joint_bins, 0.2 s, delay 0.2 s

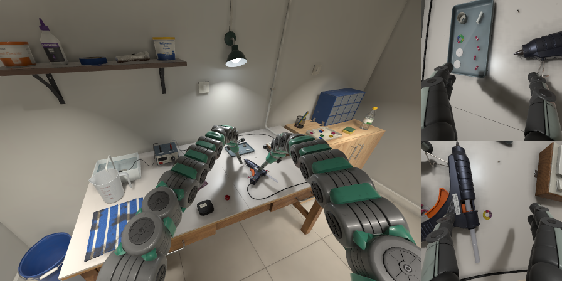R joints 20 20 -18 11 20 14 47, 899 -136 71, 49 8 -87, 67 -67 31, 126, tips 0 -75 145, 12 74 147, -12 74 147. L joints 5 26 -8 3 6 18 44, 971 75 60, 51 -15 -85, -74 -59 -34, 126, tips 0 75 146, 12 -74 147, -12 -74 147. Camera 37 21 734, 83 20 -53, 24 -97 0

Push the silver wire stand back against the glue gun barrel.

128 128 128 128 128 128 128 255 128 128 128 128 128 128 128 128 128 128 125 126 133 131 124 130 255 128 129 128 128 128 128 128 128 128
